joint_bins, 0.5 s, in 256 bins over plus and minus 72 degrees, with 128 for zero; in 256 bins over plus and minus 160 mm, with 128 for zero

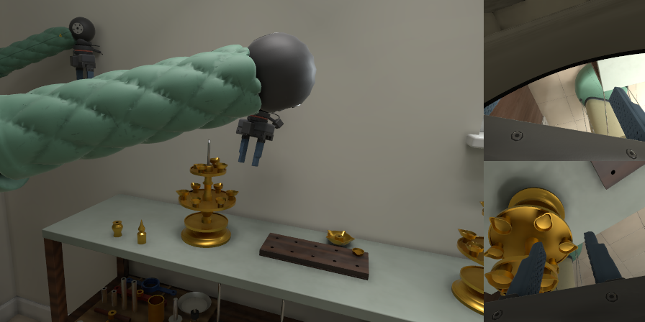R joints 110 32 -109 87 -63 92 45, 826 -135 256, -23 -2 -97, 10 -100 0, 45. L joints 125 80 -95 115 -71 114 -142, 563 520 431, 0 0 -100, 0 -100 0, 110. Torso joints 609. Base. Camera 150 -852 500, 65 72 -24, 75 -66 6

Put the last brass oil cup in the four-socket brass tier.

122 137 125 118 113 121 95 104 128 128 128 128 128 128 128 255 128 128 128 128
